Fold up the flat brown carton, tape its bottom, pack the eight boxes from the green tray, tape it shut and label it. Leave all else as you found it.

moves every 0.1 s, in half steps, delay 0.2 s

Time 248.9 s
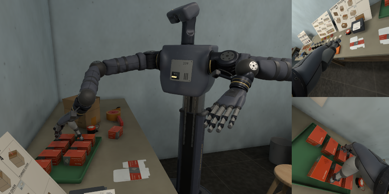C515 R420601449501598518400500506096t515490624i521604625m504604625r487604622l472603603e439530517 L567564405496600497572505569029t556396574i527356597m505347602r483355597l460376584e666520439

Re498498501
R498498504
hold
hold
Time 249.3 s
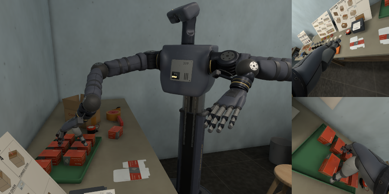C515 R422602447501598518400500504096t515490624i521604625m504604625r487604622l472603603e440530515 L567564405496600496572505569029t556396574i527356597m505347602r483355597l460376584e666520439

R501498497
R499498498
hold
hold
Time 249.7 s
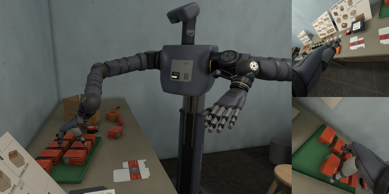C515 R422602447501598518400500504096t515490624i521604625m504604625r487604622l472603603e440530515 L567564405496600497572505569029t556396574i527356597m505347602r483355597l460376584e666520439

hold
hold
R501528502500502500500
R502556503
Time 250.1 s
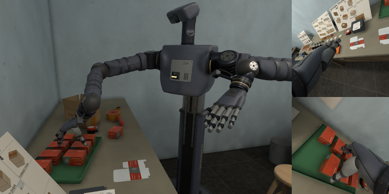C515 R422602447501598517400500504096t515490624i521604625m504604625r487604622l472603603e440530515 L567564405496600497572505569029t556396574i527356597m505347602r483355597l460376584e666520439

R502562503498502501500
R498550501
R500540500
R501534502
